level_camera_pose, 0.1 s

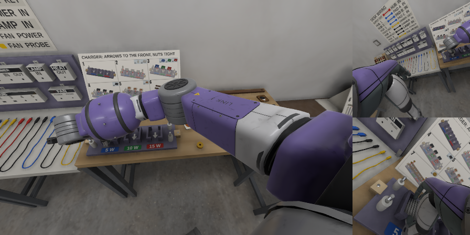R -274 476 309, 11 99 0, -10 1 99, 28, tips 16 18 107, 17 77 108, 6 45 63, -10 43 55. L -389 125 -133, 0 100 0, 53 0 -85, 96, tips 15 12 123, 21 -106 124, 4 -106 125, -13 -107 122. Base. Head -32 49. Camera 502, 0 75 66, 100 0 0
R431619327511599500490501599028t500500500i500500500m500500500r500500500 L403531217500600500553500415096t500500500i500500500m500500500r500500500 B500500500 E500500

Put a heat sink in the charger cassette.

R431621327510599500490501599013t500512496i502487496 E501500
